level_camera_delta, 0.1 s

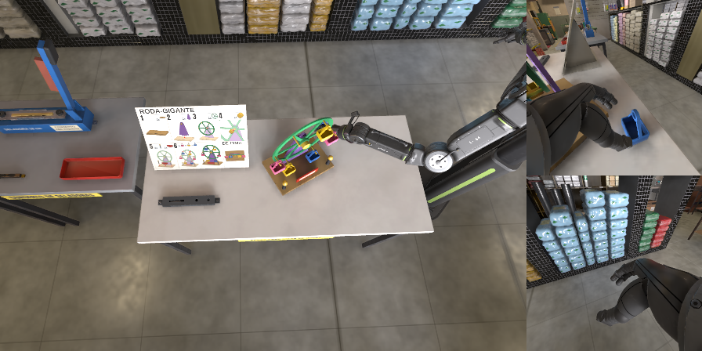R 1187 1099 1158, -53 78 33, 64 11 77, 56, tips 12 5 104, 20 73 105, 6 74 106, -8 34 55, -18 32 50. L 295 1158 679, -2 82 57, 100 0 4, 60, tips 12 -3 105, 20 -76 105, 6 -76 105, -9 -34 55, -18 -33 50. Base. Camera 1228, 1 93 36, 100 -1 0

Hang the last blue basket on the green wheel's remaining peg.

R500500500500500500501t500500500i500500500m500500500r500500500l500500500 L500505504501500500501t500500500i500500500m500500500r500500500l500500500
